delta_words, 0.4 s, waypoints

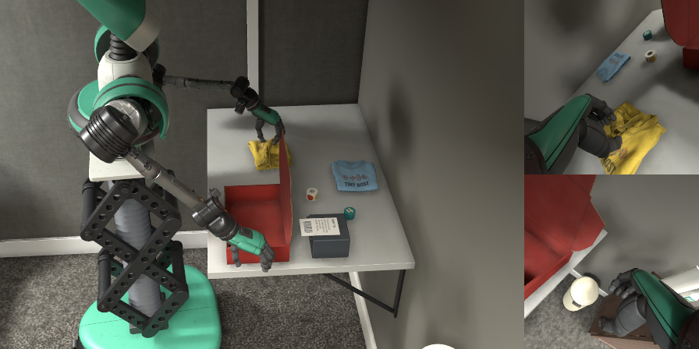R -29 1222 1213, 0 100 0, 100 0 9, 50, tips 15 14 125, 21 79 125, 4 79 125, -13 80 121, -28 82 109. L 25 1301 1895, 0 100 -1, -99 0 17, 28, tips 15 -25 124, 21 -69 125, 4 -69 125, -12 -69 122, -27 -71 109. Base. Camera 1381, 0 61 79, 100 0 0

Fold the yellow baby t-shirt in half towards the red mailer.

R right 0 open 1t500500500m500500500l500500500 L down 24 away 3 tipaway 0 close 1t500501500i500499500m500499500r500500500l500500500 B500500500
